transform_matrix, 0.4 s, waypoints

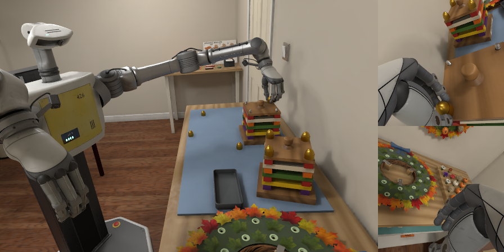R 544 -341 260, 0 0 -100, 98 -17 0, 30, tips 15 28 134, 25 73 135, 7 74 135, -11 74 132. L 732 577 172, 1 0 -100, -77 64 -1, 20, tips 15 -32 134, 25 -67 136, 6 -67 135, -12 -63 132. Base. Camera 928 -536 558, -45 79 -42, 88 47 -8
right matrix: 0.174 0.985 0.002 0.544 0.985 -0.174 -0.004 -0.341 -0.004 0.002 -1.000 0.260; gripper: 0.030; thumb: 0.015 0.028 0.134; index: 0.025 0.073 0.135; middle: 0.007 0.074 0.135; ring: -0.011 0.074 0.132
left matrix: -0.638 -0.770 0.008 0.732 -0.770 0.638 -0.002 0.577 -0.003 -0.007 -1.000 0.172; gripper: 0.020; thumb: 0.015 -0.032 0.134; index: 0.025 -0.067 0.136; middle: 0.006 -0.067 0.135; ring: -0.012 -0.063 0.132
base: 0.000 0.000 0.000

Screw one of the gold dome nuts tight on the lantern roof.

right matrix: 0.174 0.985 0.001 0.544 0.985 -0.174 -0.003 -0.341 -0.003 0.001 -1.000 0.260
left matrix: -0.656 -0.755 -0.004 0.731 -0.755 0.656 -0.003 0.576 0.004 0.001 -1.000 0.172; gripper: 0.024; thumb: 0.015 -0.030 0.133; index: 0.025 -0.071 0.136; middle: 0.006 -0.071 0.135; ring: -0.012 -0.067 0.132
